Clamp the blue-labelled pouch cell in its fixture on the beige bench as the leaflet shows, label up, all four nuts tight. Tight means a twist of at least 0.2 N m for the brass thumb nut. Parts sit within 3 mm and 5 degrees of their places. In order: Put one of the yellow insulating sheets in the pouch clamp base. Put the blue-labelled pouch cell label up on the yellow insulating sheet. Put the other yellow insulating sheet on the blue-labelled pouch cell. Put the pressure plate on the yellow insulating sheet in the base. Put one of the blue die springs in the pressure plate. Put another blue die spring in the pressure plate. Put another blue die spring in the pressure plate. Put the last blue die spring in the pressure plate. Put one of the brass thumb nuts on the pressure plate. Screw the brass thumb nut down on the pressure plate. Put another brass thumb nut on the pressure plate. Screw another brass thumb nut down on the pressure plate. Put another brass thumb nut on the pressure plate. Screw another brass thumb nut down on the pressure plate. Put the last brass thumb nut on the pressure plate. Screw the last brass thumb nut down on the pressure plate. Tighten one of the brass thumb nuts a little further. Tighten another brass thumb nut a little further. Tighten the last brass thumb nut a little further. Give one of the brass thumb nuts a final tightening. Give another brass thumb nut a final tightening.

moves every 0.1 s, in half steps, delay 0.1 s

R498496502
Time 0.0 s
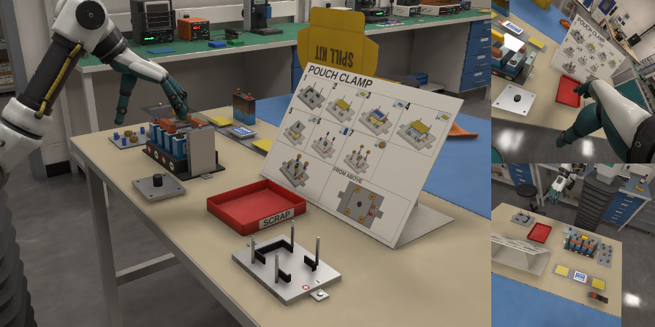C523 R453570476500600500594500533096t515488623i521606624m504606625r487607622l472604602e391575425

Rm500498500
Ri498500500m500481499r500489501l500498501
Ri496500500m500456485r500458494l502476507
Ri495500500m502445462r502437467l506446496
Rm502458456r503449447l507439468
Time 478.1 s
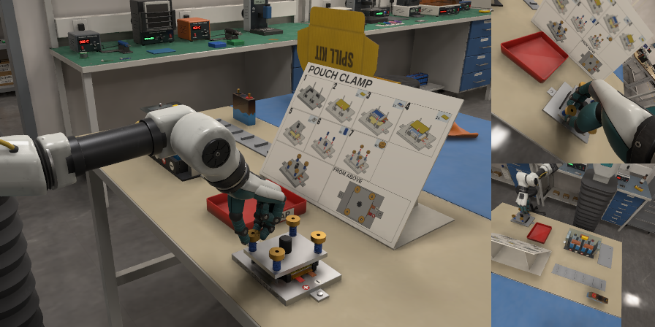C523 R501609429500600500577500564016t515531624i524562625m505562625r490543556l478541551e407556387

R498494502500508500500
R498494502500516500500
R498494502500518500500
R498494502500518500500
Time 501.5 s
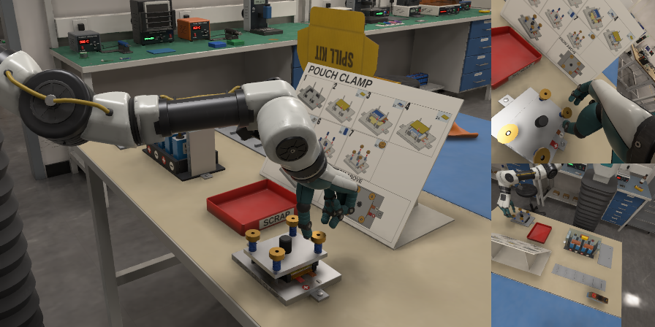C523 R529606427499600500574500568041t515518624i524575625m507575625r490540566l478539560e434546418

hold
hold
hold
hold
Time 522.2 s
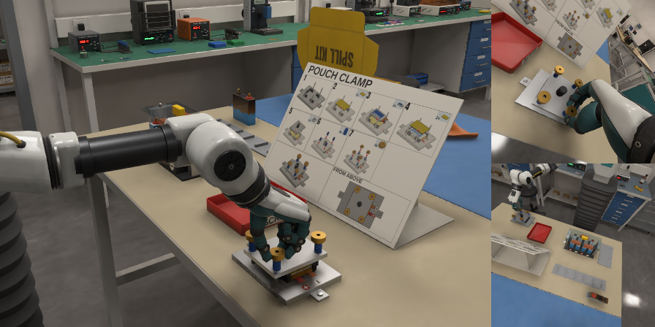C523 R510608415500600501588500547017t516529624i524561625m506562625r490541558l479541553e411553387

R498496500500520500500t502530488i497486495m499484493l500501498
R498496500500522500500t502527490i498488496m499485493r499501498
R498496500498522500500t503530488i497486495m499483492l500501499
R498498500498522500500t505533486i497484494m499481491r499501499
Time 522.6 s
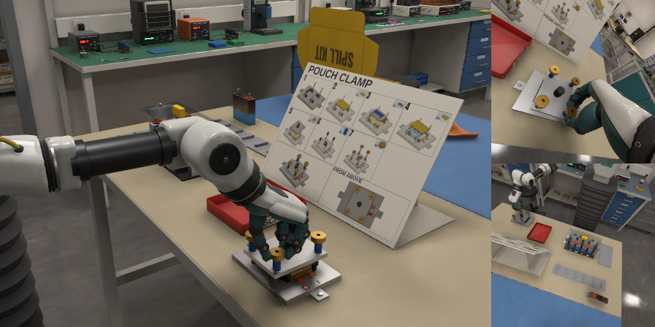C523 R510608415500600501595500533017t514530624i524560625m506563626r490542556l479542551e409555388

R498498500500522500500
R498496500500520500500m499482491r500501500
R498496500500520500500
R498496500500522500500
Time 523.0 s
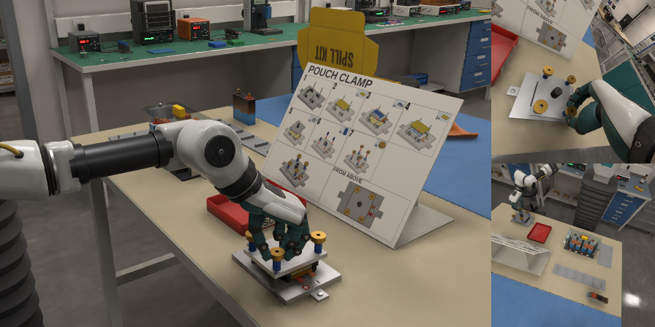C523 R510608415500600501598500518016t511530624i524560625m505562625r490543556l478542551e408558389

R498496498498522500500
R498496498498520500500t510533486
R498496498500514500500
R498496498500510500500
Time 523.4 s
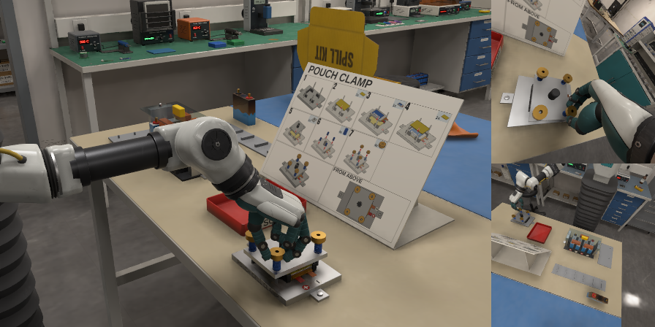C523 R510608415500600501600500504015t510530623i524559625m504562625r490543556l478542551e407560391

R498496498498508500500
R498496500498508500500t512533486i497484493
R498496498500508500500
R498496498500508500500
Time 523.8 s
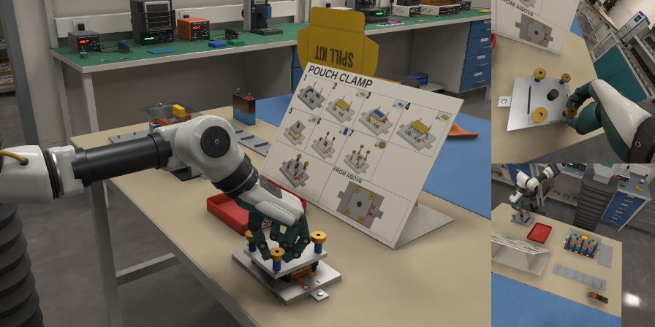C523 R510608415500600501600500499015t510530623i525559625m505562625r490543556l478542551e407561392

Rt513533485
hold
R498496502t513532486i494483493m501484492
hold
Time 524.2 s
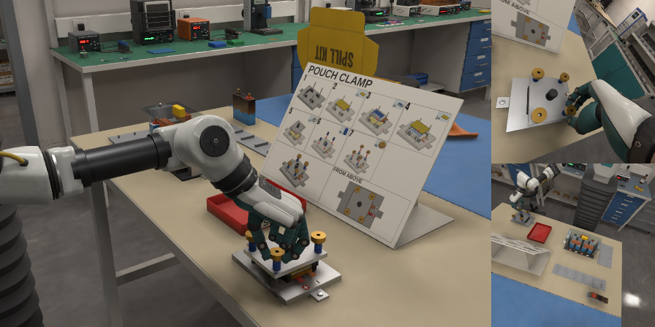C523 R510608415500600501600500497014t512531623i526560625m504561625r490543556l478542551e407561393

R498496502500502500500i494481492
R498496502500510500500
R498496502500516500500
R498496502500518500500
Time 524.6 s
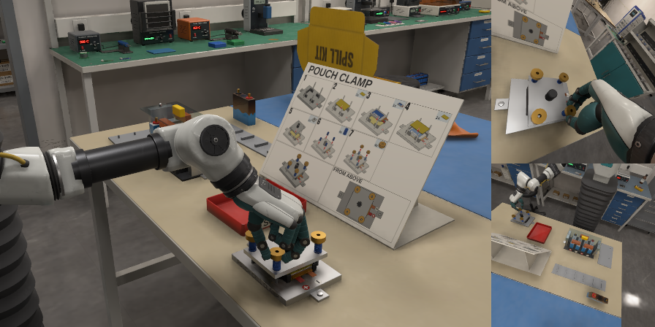C523 R510608414500600501600500492015t512530624i523562626m506559624r490543556l478542551e407562394

R496496506500518500500t513533485m500487493
R496496506500520500500
R496496506500520500500
R496496506500518500500
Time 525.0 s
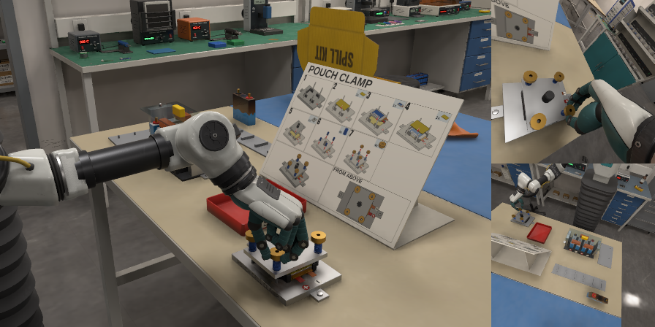C523 R510608414501600501598499480015t512531623i523562626m507559624r490543556l478542551e407563396

R496496506500518500500
hold
Rt516532485
R498496502500500500500
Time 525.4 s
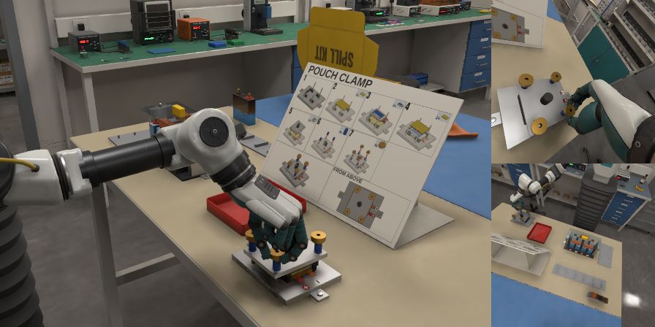C523 R510608414501600500596499472015t511531623i523562626m507560624r490543556l478542551e408565399

hold
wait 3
Rt514529488i498480492m499488495
Rt507514496i499491497m499495498
Rt500499500i499501500m500501500
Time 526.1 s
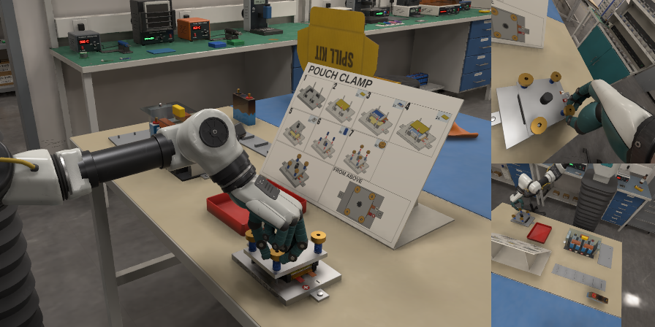C523 R510608414501600500596499472015t512531624i524562626m507559624r490543556l478542551e408565399

Rt500497500i499503500m500503500
Rt501496500i499504500m501504500
Rt502488500i500512499m500513500r500498502l500499501
Rt503488500m500515500r500499504l500499503
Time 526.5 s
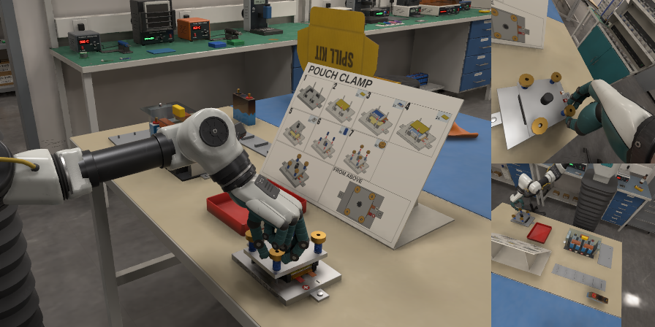C523 R510608414501600500596499472027t512525624i523568626m507566625r490542556l478542551e408565399

Rt502493501i500507500m499511501r500497505l501497504
Rm500503500r500499506l501498505
Rt501502500i500499500m500499500l500500503
Rr500501503l500500503
